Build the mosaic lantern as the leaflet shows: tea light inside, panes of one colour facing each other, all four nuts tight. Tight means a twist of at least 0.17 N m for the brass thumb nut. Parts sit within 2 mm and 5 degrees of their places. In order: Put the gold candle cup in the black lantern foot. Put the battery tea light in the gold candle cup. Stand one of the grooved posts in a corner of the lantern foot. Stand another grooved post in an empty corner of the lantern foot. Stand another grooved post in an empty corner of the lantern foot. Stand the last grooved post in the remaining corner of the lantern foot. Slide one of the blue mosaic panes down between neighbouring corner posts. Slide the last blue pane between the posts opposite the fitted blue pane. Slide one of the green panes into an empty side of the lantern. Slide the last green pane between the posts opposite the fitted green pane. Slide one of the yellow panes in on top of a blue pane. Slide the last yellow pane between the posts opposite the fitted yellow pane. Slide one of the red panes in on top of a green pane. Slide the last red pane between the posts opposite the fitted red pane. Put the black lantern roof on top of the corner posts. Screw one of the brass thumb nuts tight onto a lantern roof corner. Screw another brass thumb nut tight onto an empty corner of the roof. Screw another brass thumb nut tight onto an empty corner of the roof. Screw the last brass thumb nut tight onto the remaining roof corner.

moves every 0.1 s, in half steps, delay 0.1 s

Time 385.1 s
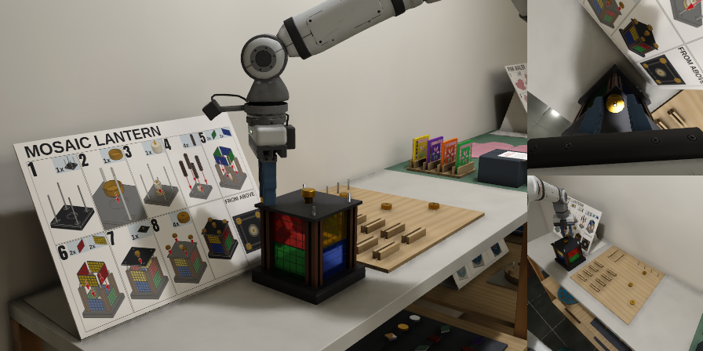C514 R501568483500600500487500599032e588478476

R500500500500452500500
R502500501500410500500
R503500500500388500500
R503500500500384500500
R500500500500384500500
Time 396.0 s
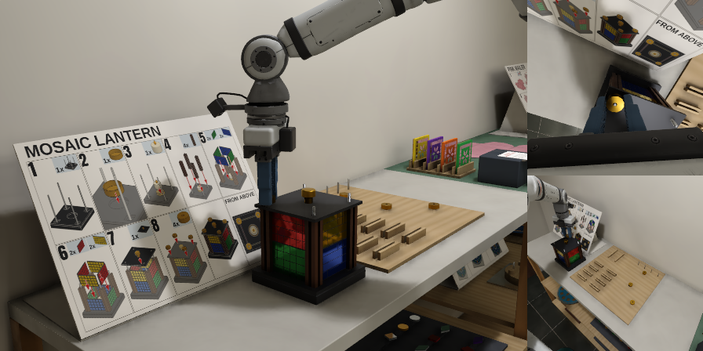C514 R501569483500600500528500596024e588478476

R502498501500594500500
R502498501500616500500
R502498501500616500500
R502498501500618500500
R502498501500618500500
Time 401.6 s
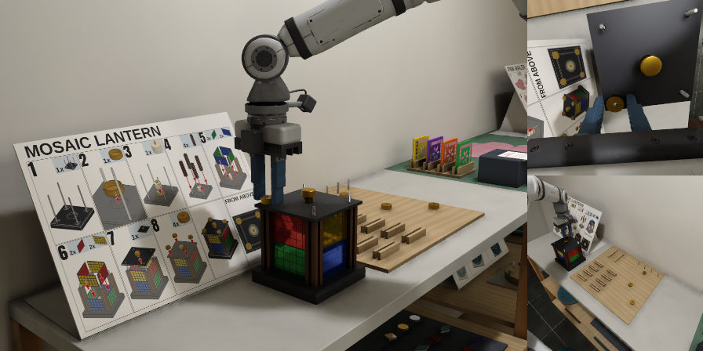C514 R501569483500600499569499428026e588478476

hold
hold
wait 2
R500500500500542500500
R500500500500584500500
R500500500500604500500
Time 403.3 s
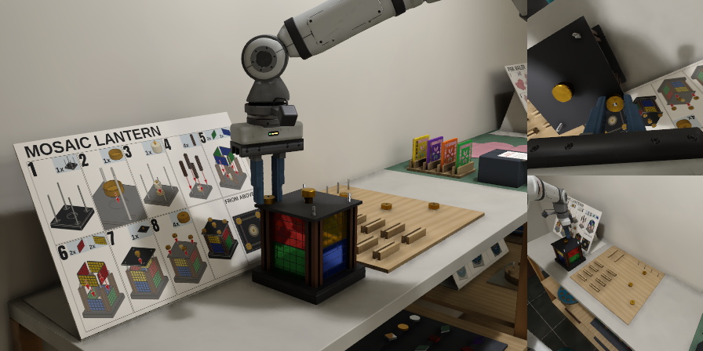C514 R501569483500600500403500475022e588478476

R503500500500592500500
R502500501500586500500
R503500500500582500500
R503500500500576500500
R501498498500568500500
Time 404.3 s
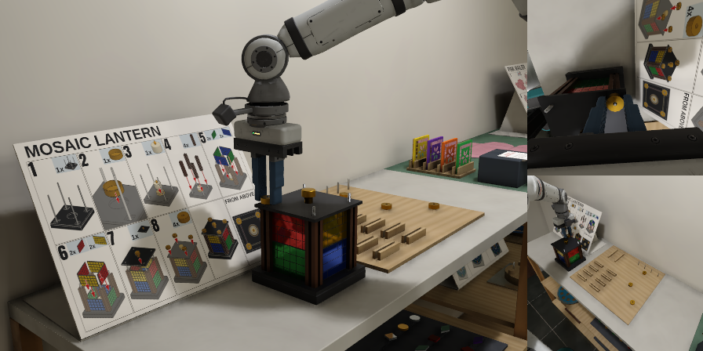C514 R501569483500600500429500570024e588478476

R502498501500550500500
R500498500500540500500
hold
hold
hold
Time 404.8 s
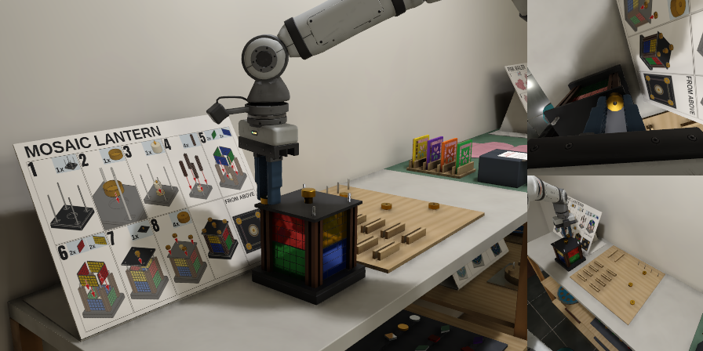C514 R502569483501600500447500585022e588478476

R500500500500500500516
hold
hold
hold
hold
hold
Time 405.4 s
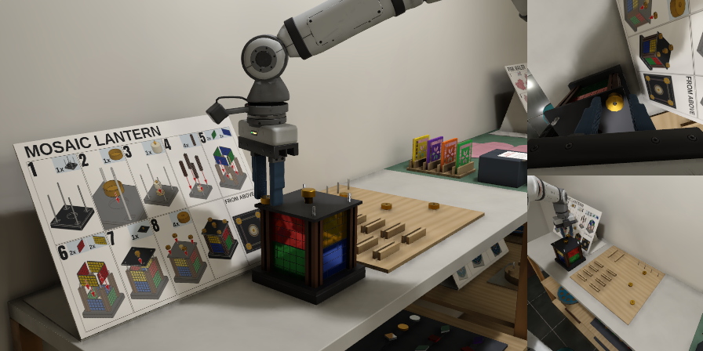C514 R501569483501600500447500585038e588478476

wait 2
R501488498
R502474501
R505458506499496502500
R512452514500488500500
R525458534500472500500
R539472554500456500500
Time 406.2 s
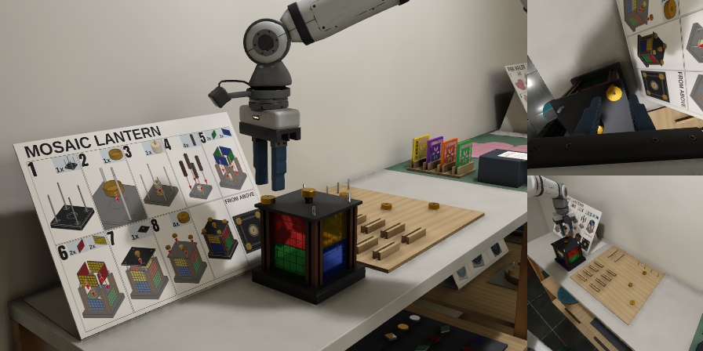C514 R503560485500600500442500582038e592473477

R557494577500438500500
R569514591501424498500
R576526599501418498500
R578528603501416498500
R578528606500414500500
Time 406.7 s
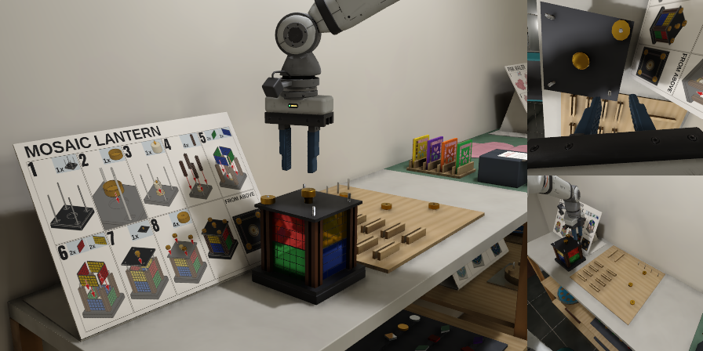C514 R520562507500600500406500533038e602465487

R578528603500412500500
R576528602501414498500
R576528602501414498500
R578528603501414498500
R578528603501414498500
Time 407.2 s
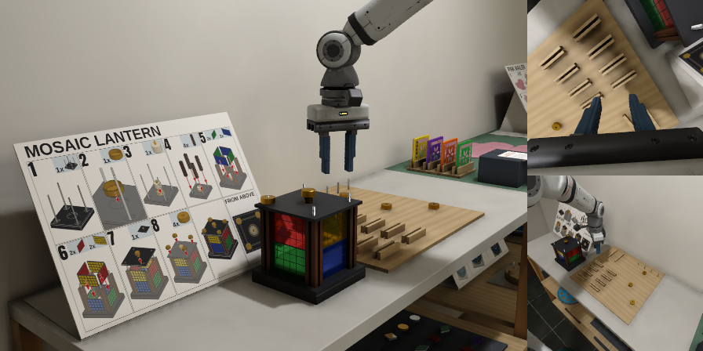C514 R540570534500600500410500457038e611462500

R578528603501414498500
R576530602501414498500
R576530602502414501500
R576532599500416500500
R567538587501426498500
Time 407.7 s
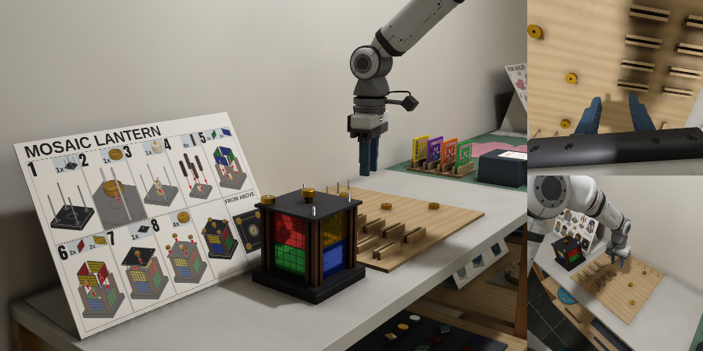C514 R560577560499600500465499406038e617464514

R553546572501440498500
R536552549503458500500
R521552528503474500500
R512542511
R503530502
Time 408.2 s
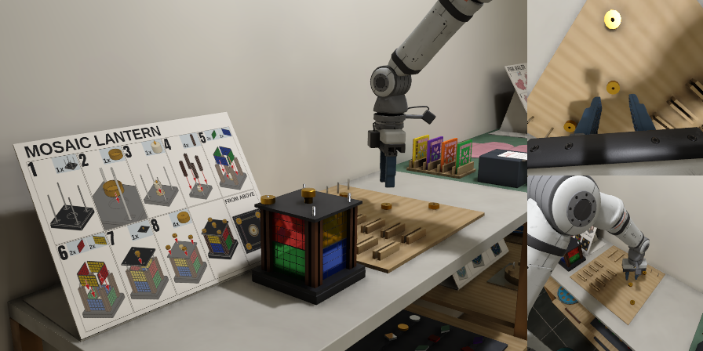C514 R571590574500600500506500400038e617470523

R500514500500500500500
hold
hold
hold
R498508499
R498516499
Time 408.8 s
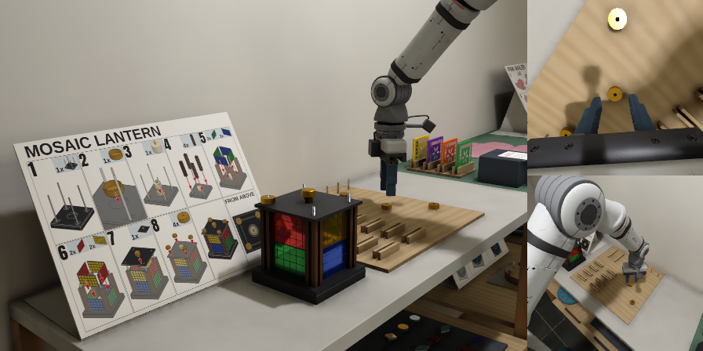C514 R571593574500600500506500400038e617471524

R498528499
R499536502
R500536500
R500528500
R500514500
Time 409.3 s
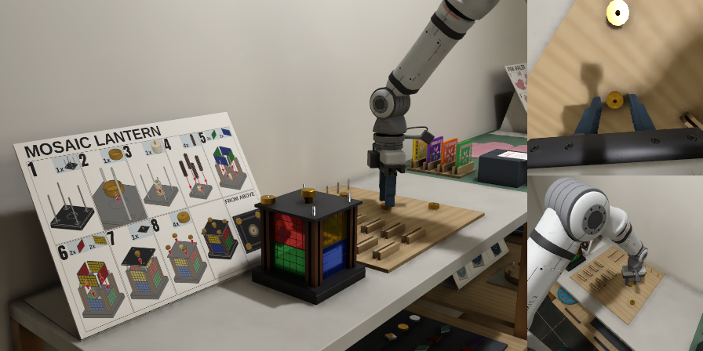C514 R571601574500600500506500400038e614476527

hold
hold
R501500498500500500474
hold
hold
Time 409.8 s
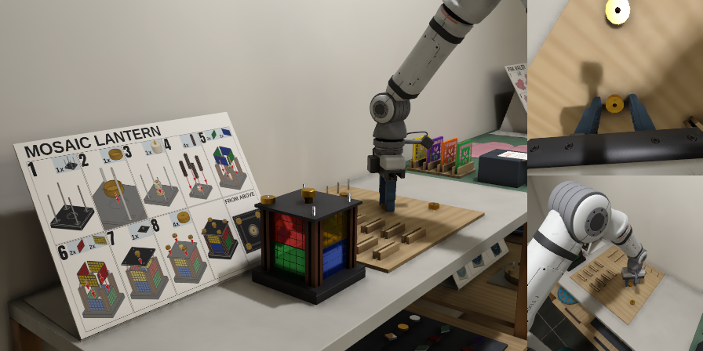C514 R571602574500600500506500400029e614476527

hold
R500500500
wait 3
R498490499500498500500
R495478494500492500500
R486464479500480500500
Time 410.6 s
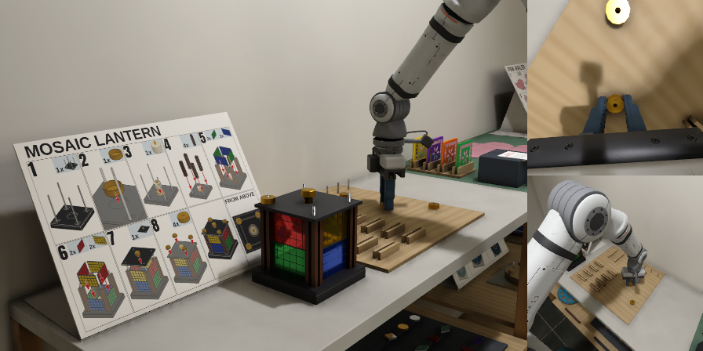C514 R570600574500600500508500400024e614475526

R475454464500464500500
R459448445500442500500
R449446427500426500500
R442448417500416500500
R440450413500412500500
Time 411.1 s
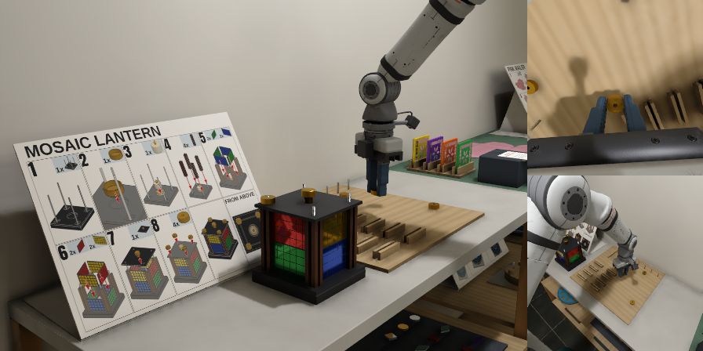C514 R561588561500600500552500414024e613469517

R437452413500410500500
R436452412500408500500
R436452412498408499500
R438452412498410499500
R438454412499410502500
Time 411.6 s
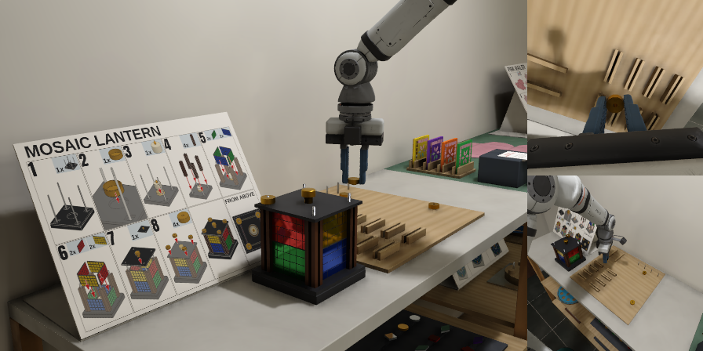C514 R543575536500600500599500488024e609463500

R438454412499408502500
R438452412500408500500
R436452412500410500500
R437454413498412499500
R441460419498416499500
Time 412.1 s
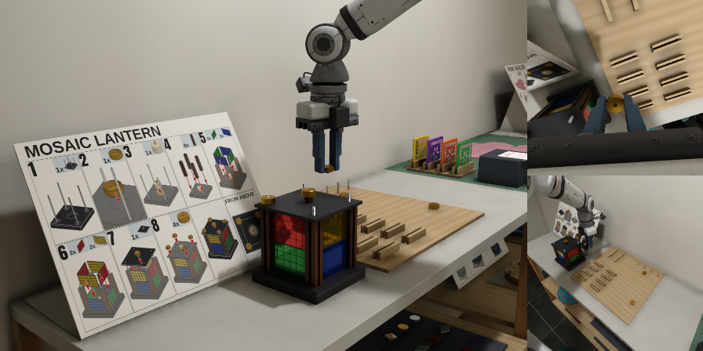C514 R526562513500600500576500565024e605462489

R451474431500428500500
R463486445499444502500
R478496466499464502500
R488504483500482500500
R495506494500494500500
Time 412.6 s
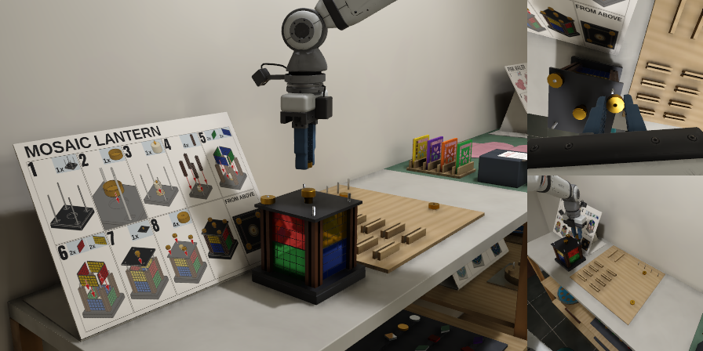C514 R518559501500600500541500591024e601465483

hold
hold
R502498501500500500500
R500500500
R500506500
R500514500
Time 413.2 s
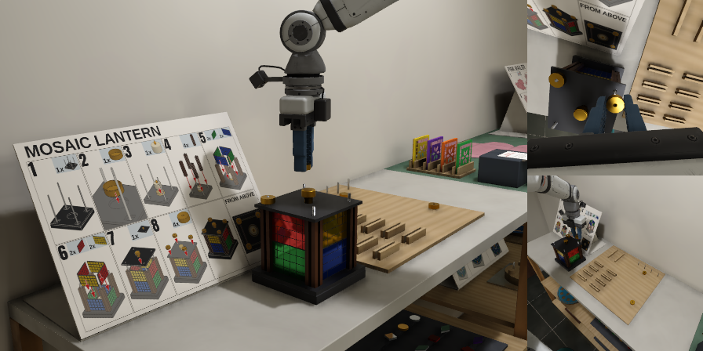C514 R517560501500600500540500592024e601465483

R500522500
R500526500
R500522500
R500518500
R500512500
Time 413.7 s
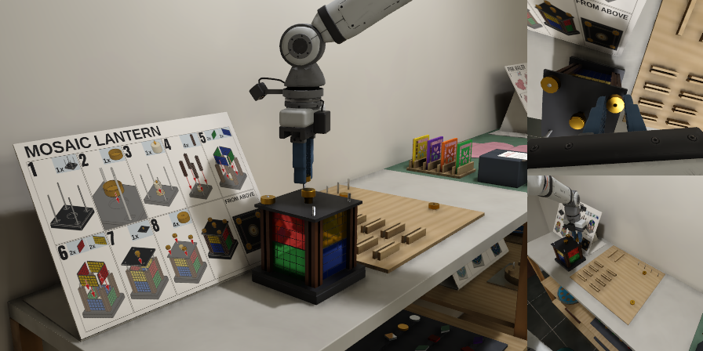C514 R517566501500600500540500592024e599467484

R500508500
R500504500
hold
hold
R500506500
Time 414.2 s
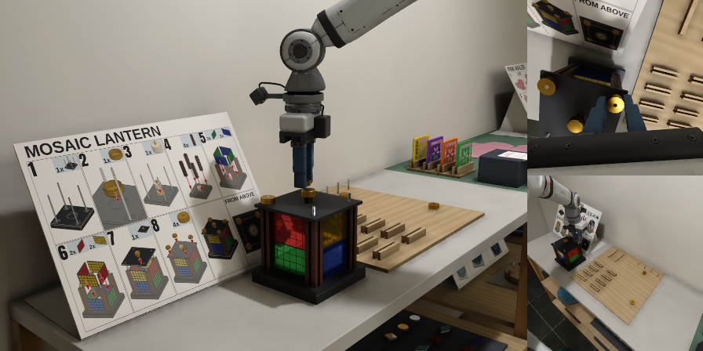C514 R517567501500600500540500592024e598467484

R500514500500508500500
R500512500500546500500
R500504500500588500500
R500500503500610500500
R500500503500616500500
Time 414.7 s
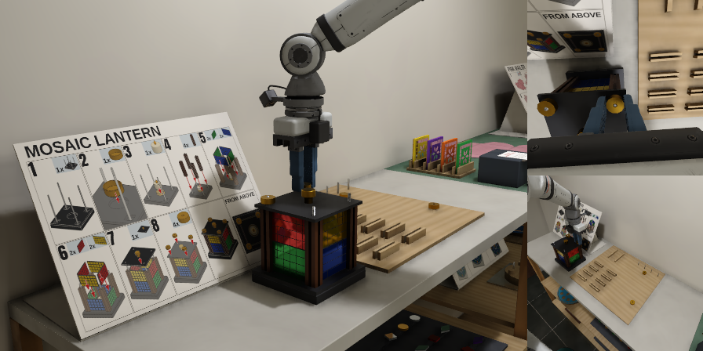C514 R517569501501600500581500559024e598468484

R500500503500616500500
R500500503500616500500
R500500503500616500500
R500500503502616501500
R502500501502616501500
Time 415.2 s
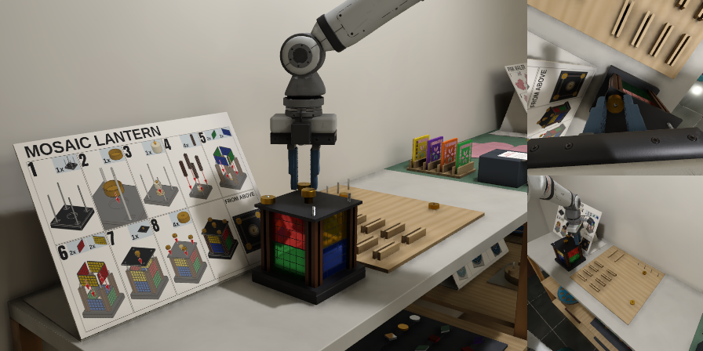C514 R518569501501600500592499460024e598468484

R502500501500616500500
R502500501500616500500
R502500501500616500500
R502500501500618500500
R502500501500618500500
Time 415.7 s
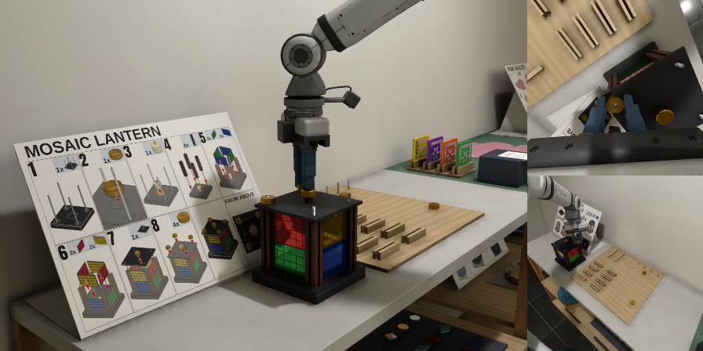C514 R518569501500600499511499401024e598468484

R502500501500616500500
R502500501500616500500
R502500501500616500500
R503500500500616500500
R502500501500616500500
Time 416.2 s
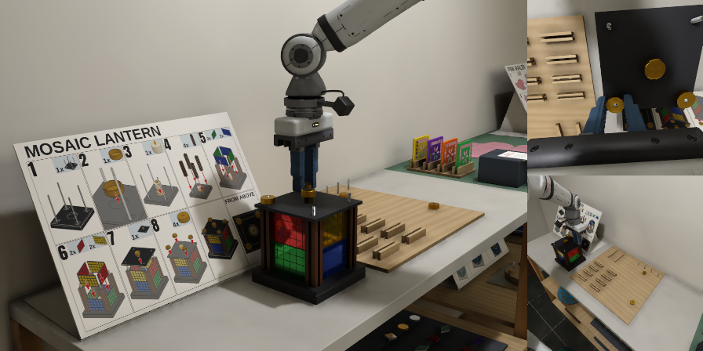C514 R518569500500600499419500441024e598468484

R500500500500616500500
R500500500500616500500
R500500500500616500500
R500500500500616500500
R500500500500616500500
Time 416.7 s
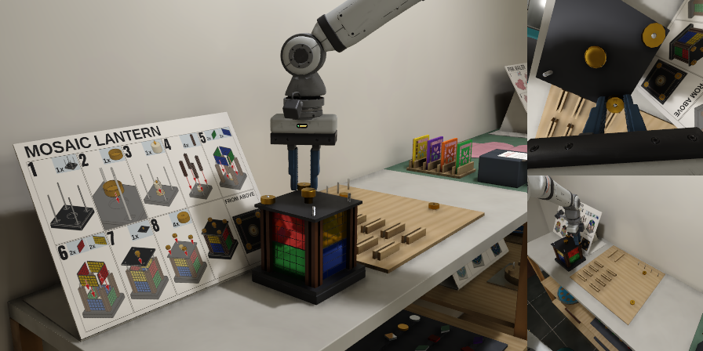C514 R517569500500600499408500540024e598468484

R500500500500616500500
R500500500500616500500
R500500500500616500500
R500500500500608500514
R500500500500570500508
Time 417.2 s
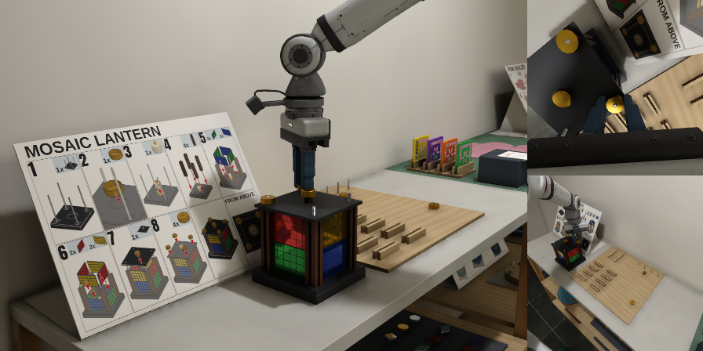C514 R517569501500600500487500599024e598468484

R500500500500528500500
hold
R500498500500492500500
R500498500500452500500
R500498500500410500500
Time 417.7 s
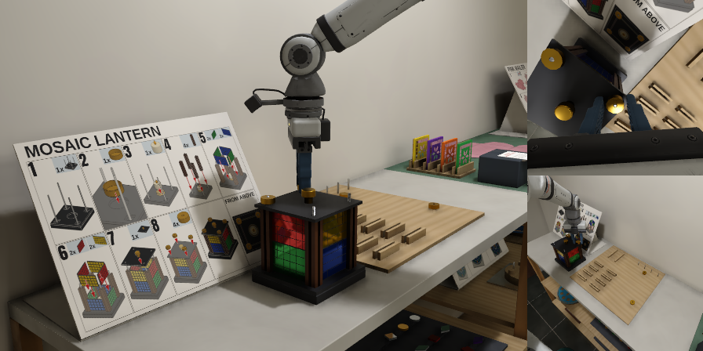C514 R517569501500600500494500600032e598468484

R502500501500388500500
R502500501500386500500
R503500500500384500500
R501498498500384500500
R500500500500384500500
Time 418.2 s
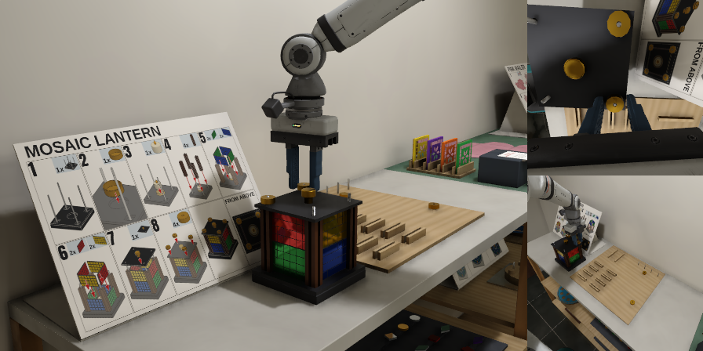C514 R518569501500600500408500540032e598468484

R500500500500384500500
R502500501500384500500
R502498501500384500500
R500498500500384500500
R500500500500384500500
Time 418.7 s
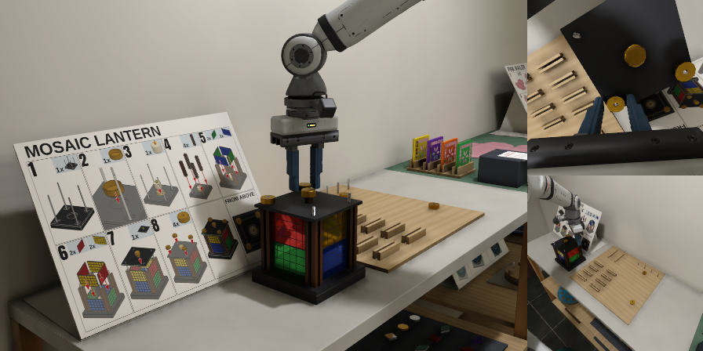C514 R518569501500600500414500449032e598468484

R500500500500384500500
R500500500500384500500
R500500500500384500500
R501500498501384498500
R501500498500384500500
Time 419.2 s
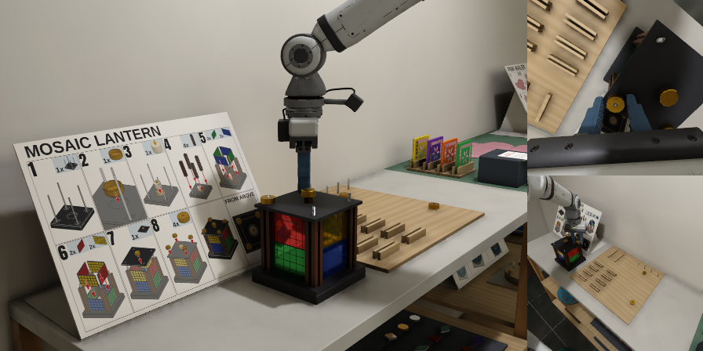C514 R518569501500600499511499401032e598468484

R500500500500384500500
R502498501500384500500
R500498500500384500500
R500500500500384500500
R500500500500384500500
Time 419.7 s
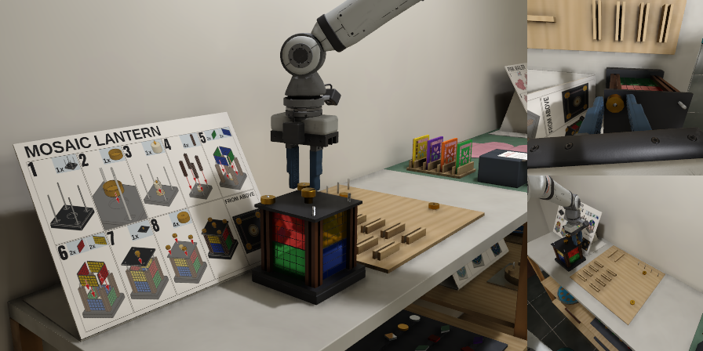C514 R518569501501600499592499460032e598468484

R500500500500384500500
R501498498500384500500
R501500498500384500500
R500500500499384502500
R500500500499384502500
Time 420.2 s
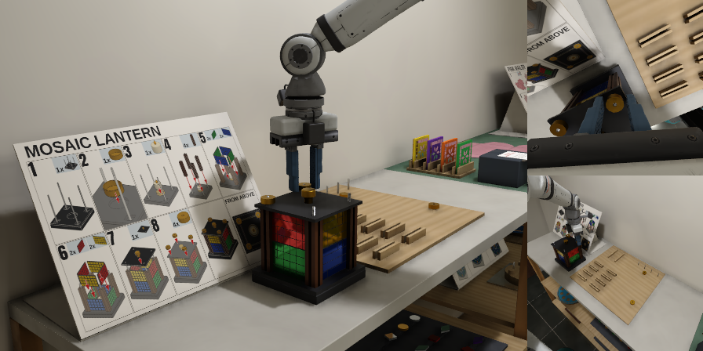C514 R518569501501600499580500560032e598468484

R502498501500392500481
R500498500500430500500
hold
R500500500500496500500
hold
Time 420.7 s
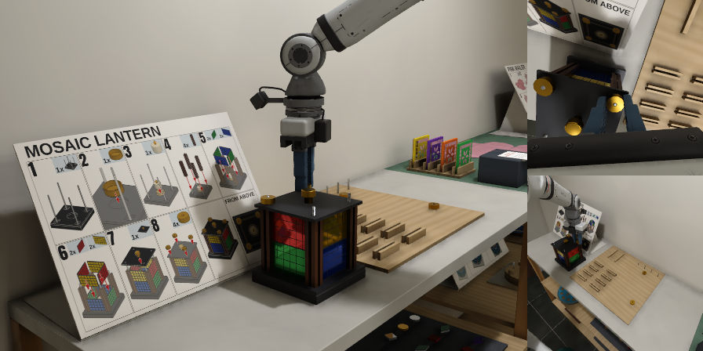C514 R518569501501600499540500592023e598468484

hold
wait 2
R502500501500546500500
R502500501500594500500
R502500501500616500500
R502500501500616500500
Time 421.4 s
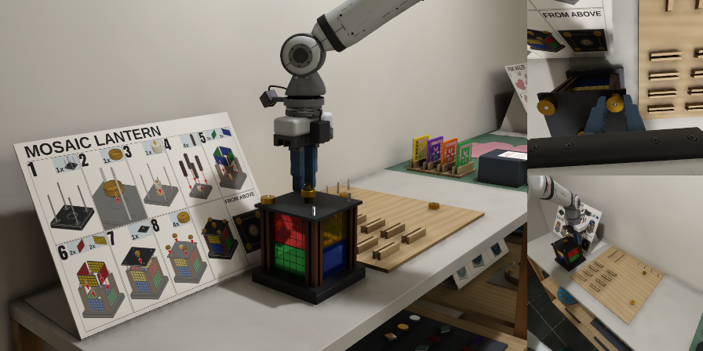C514 R518569501500600499581500559022e598468484

R502500501500616500500
R502500501500616500500
R502500501500616500500
R502500501500616500500
R502500501500616500500
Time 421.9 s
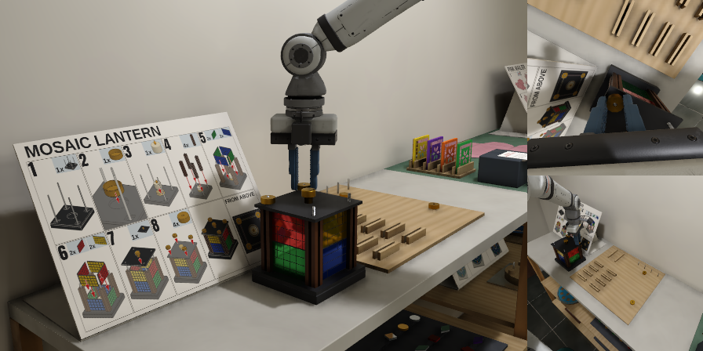C514 R518569501500600499592500460022e598468484

R502500501500616500500
R502500501500616500500
R502500501500616500500
R502500501500616500500
R502500501500616500500
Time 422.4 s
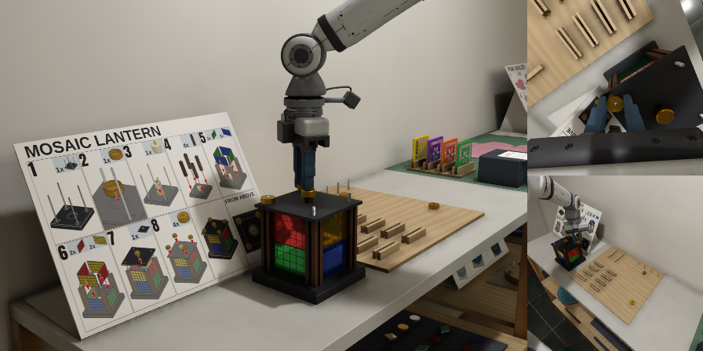C514 R518569501500600500521500402022e598468484

R502500501500616500500
R502500501500616500500
R502500501500616500500
R502500501500616500500
R502500501500616500500
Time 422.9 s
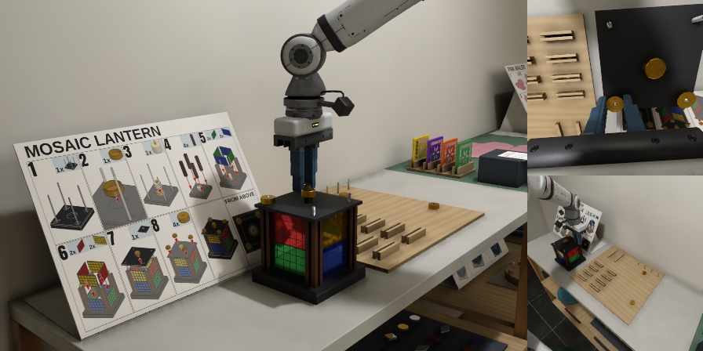C514 R518569501500600500420500441022e598468484

R502500501500618500500
R502500501500618500500
R502500501500616500500
R502500501500616500500
R500500500500616500500
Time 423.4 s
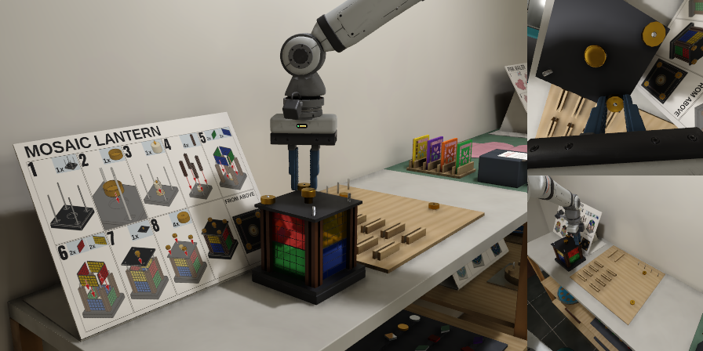C514 R518569501501600500409501540022e598468484

R500500500500616500500
R500500500500616500500
R500500500500616500500
R500500500500608500514
R500500500500570500510
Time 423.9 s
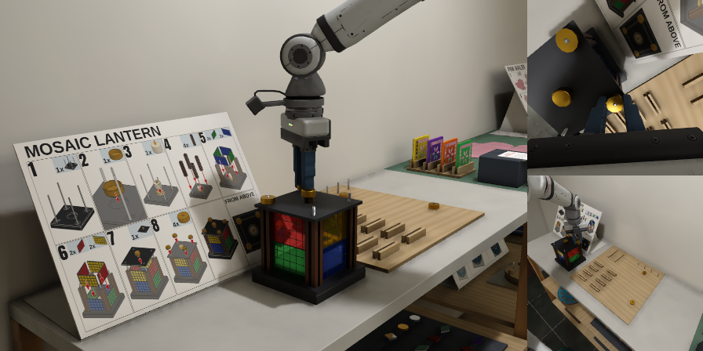C514 R518569501501600499487501599023e598468484

hold
R500498500500504500500
R500498500500492500500
R502498501500454500500
R502500501500412500500
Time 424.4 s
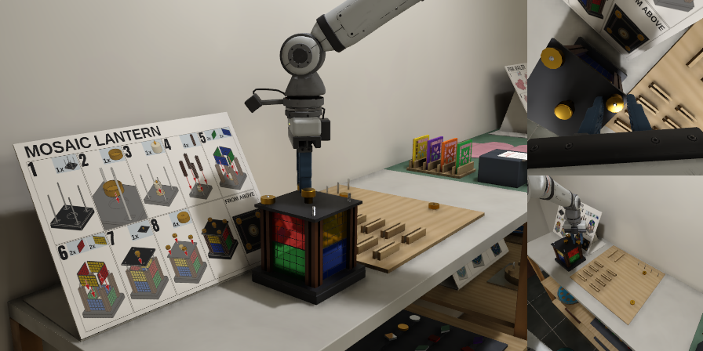C514 R518569501501600499487501599032e598468484

R501500498500388500500
R501500498500384500500
R500500500500384500500
R500498500499384502500
R500500500499384502500
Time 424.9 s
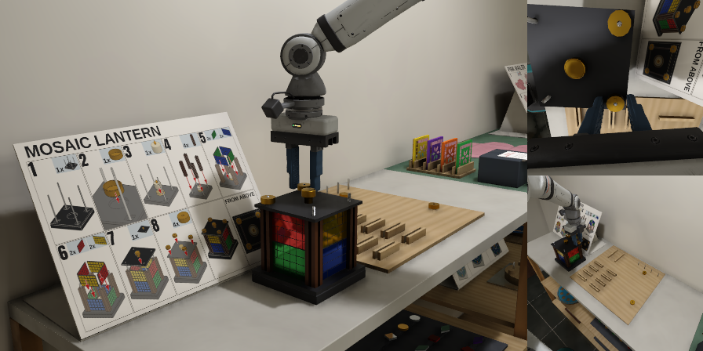C514 R518569501501600500413501549032e598468484

R500500500500384500500
R500500500500384500500
R500500500500384500500
R500498500500384500500
R500498500500384500500
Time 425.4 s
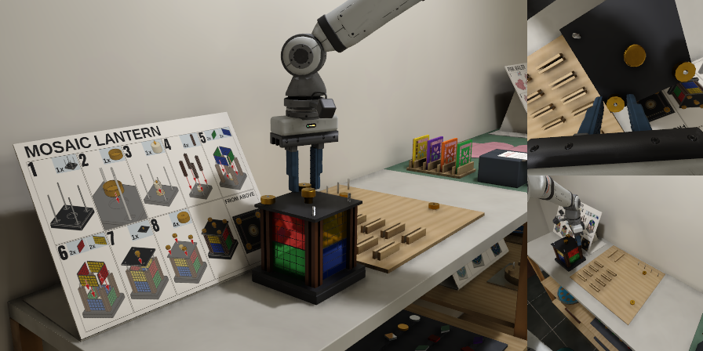C514 R518569501500600499420500441032e598468484

R500500500500384500500
R500500500500384500500
R500500500500384500500
R500500500500384500500
R500500500500384500500
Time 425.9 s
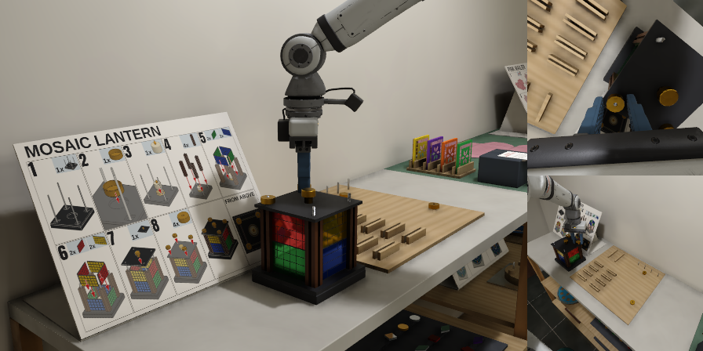C514 R518569501500600499511499401032e598468484

R500498500500384500500
R501498498500384500500
R503500500500384500500
R502500501502384501500
R500500500502384501500
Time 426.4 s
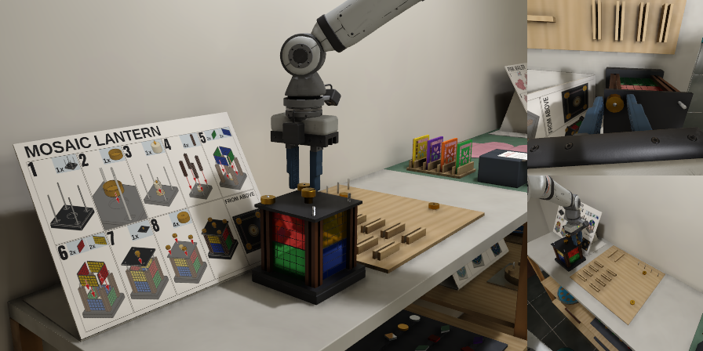C514 R518569501500600500592499460032e598468484

R500498500500384500500
R500500500500384500500
R500500500500384500500
R500500500500384500500
R500498500500384500500
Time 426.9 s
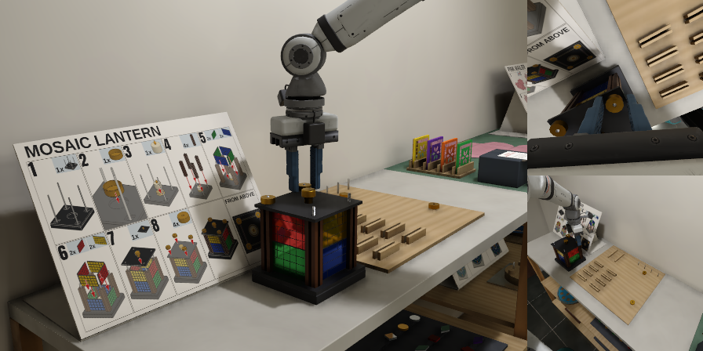C514 R518569501500600500580500560032e598468484

R500500500500392500500
R500500500500430500500
hold
R500498500500496500500
R501498498500500500481
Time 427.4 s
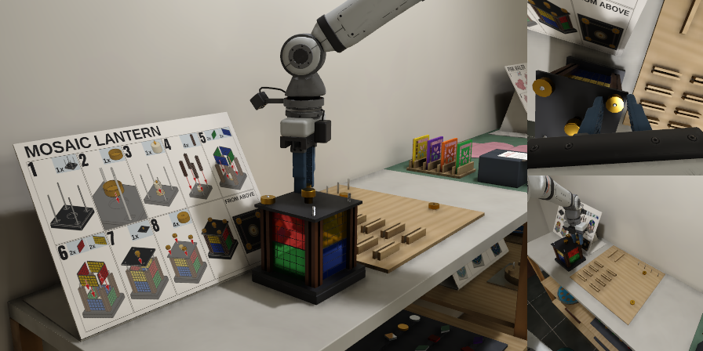C514 R518569501500600500540500592032e598468484

hold
R500500500
hold
hold
hold
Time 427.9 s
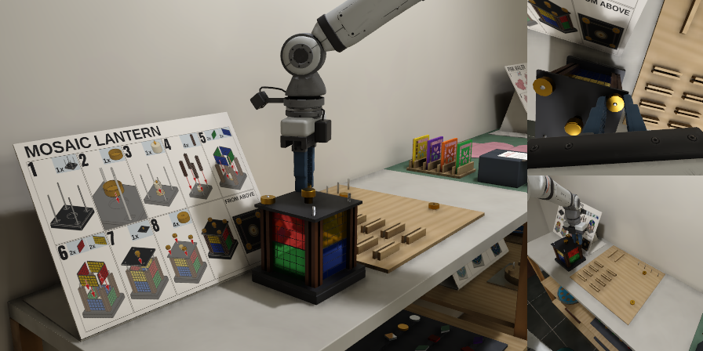C514 R518569501501600500540500592024e598468484

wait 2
R500500500500546500500
R500500500500594500500
R500500500500614500500
R502500501500616500500
R502500501500616500500
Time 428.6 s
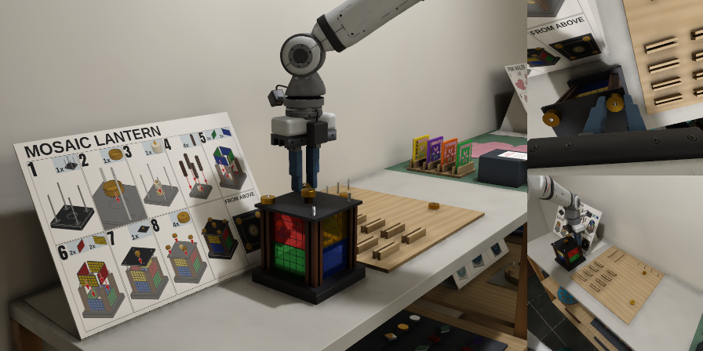C514 R518569500501600500591500541024e598468484

R502500501500616500500
R502500501500616500500
R502500501500616500500
R502500501500616500500
R502500501500616500500
